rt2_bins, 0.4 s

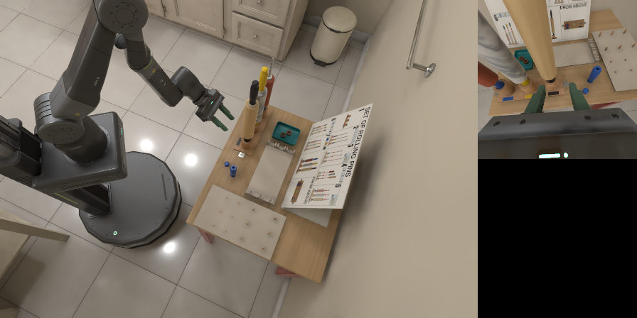R 575 -23 170, 57 -48 -67, -64 -77 0, 44. Base. Camera 454 -541 1092, 13 36 -92, 97 -24 4

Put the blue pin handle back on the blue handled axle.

0 107 62 97 128 128 124 154 128 128 128
